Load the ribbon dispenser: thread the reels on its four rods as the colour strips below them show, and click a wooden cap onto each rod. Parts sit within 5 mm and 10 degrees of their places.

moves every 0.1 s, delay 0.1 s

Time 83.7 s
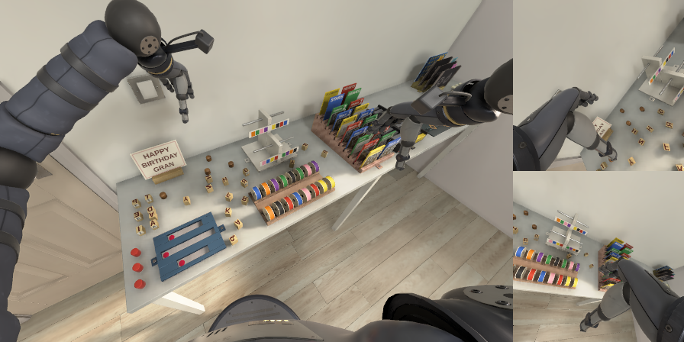C550 R572576332500600500487500599096t515488623i521606624m504606625r487607622l472604602e631529250 L450571366500600500513500401096t515512623i521394624m504394625r487393622l472396602e394557297

hold
R500497500 L500497500
R500490500e500491500 L500491500e500491500
R500482500e500482500 L500482500e500482500
R500477500e500478500 L500476499e500478500
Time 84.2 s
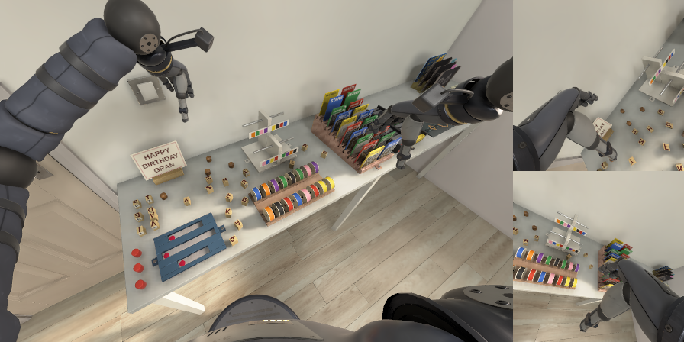C550 R572575332500600500487500599096t515488623i521606624m504606625r487607622l472604602e631530250 L450570366500600500513500401096t515512623i521394624m504394625r487393622l472396602e395557297

R500475499e500479500 L500475499e501478501
R500477499e500479500 L500477500e500478500
R500481500e500479500 L500481500e499479499
R500488500e500482500 L500488500e498484499
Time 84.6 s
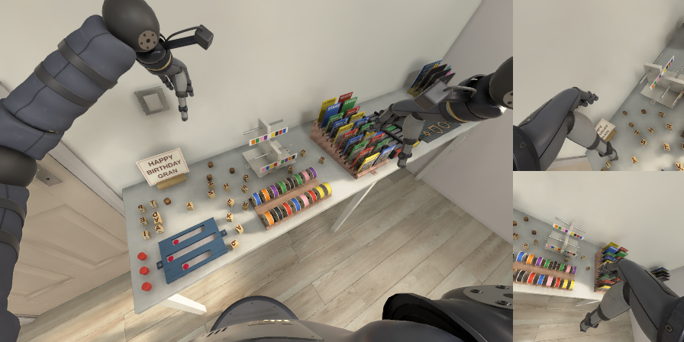C550 R572575332500600500487500599096t515488623i521606624m504606625r487607622l472604602e631530250 L450569366500600500513500401096t515512623i521394624m504394625r487393622l472396602e395557298

hold
R499499500
L499500500
hold
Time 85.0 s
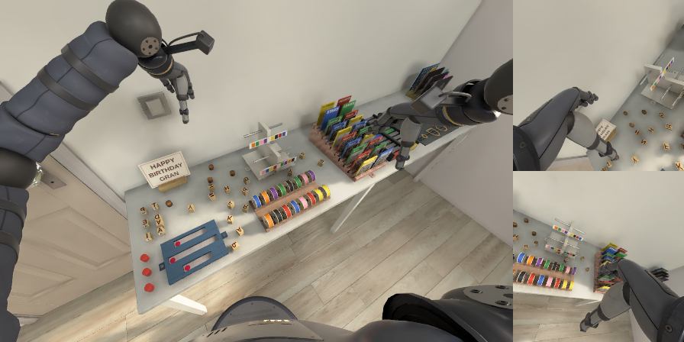C550 R571576332500600500487500599096t515488623i521606624m504606625r487607622l472604602e631529250 L450571366500600500513500401096t515512623i521394624m504394625r487393622l472396602e394557297

L500499500
B500500499
B500500494
B500500486
B500500476
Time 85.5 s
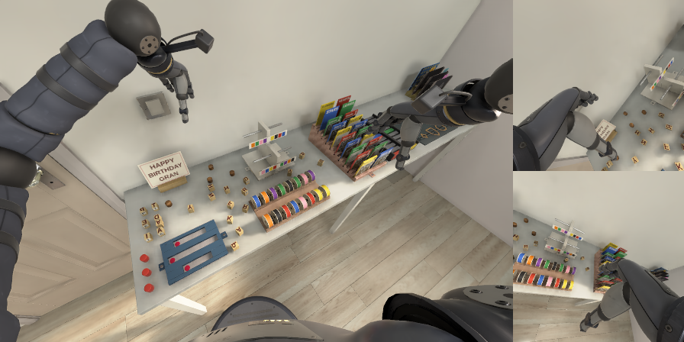C550 R571576332500600500487500599096t515488623i521606624m504606625r487607622l472604602e631529250 L450571366500600500513500401096t515512623i521394624m504394625r487393622l472396602e395556297

R502500500 B500500468
L502499500 B500500460
B500500453
R501500499 L501500500 B500500446
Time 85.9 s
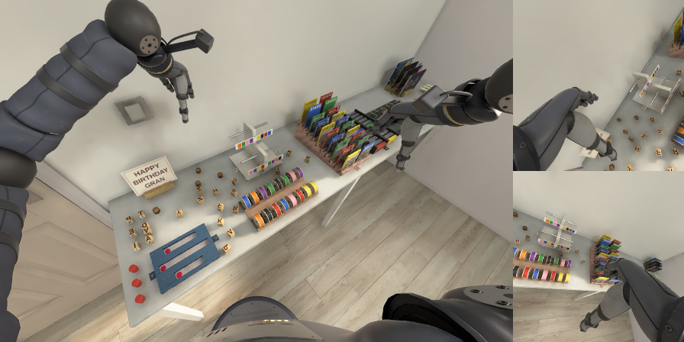C550 R572576332500600500487500599096t515488623i521606624m504606625r487607622l472604602e631529250 L450571366500600500513500401096t515512623i521394624m504394625r487393622l472396602e395556297

L501500500 B500500440
B500500434
B500500430
B500500426
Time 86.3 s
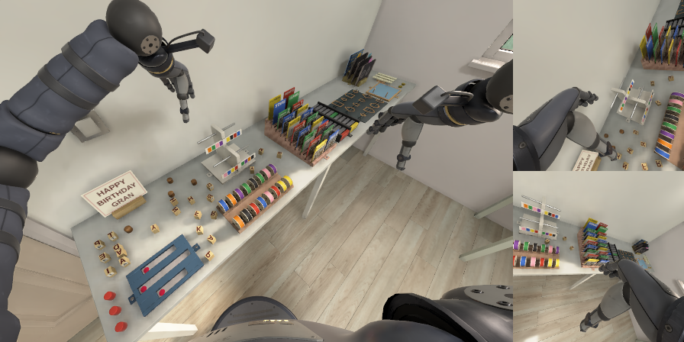C550 R572576332500600500487500599096t515488623i521606624m504606625r487607622l472604602e631529249 L450571366500600500513500401096t515512623i521394624m504394625r487393622l472396602e395556297

B500500423
B500500420
R500499499 B500500419
B500500420
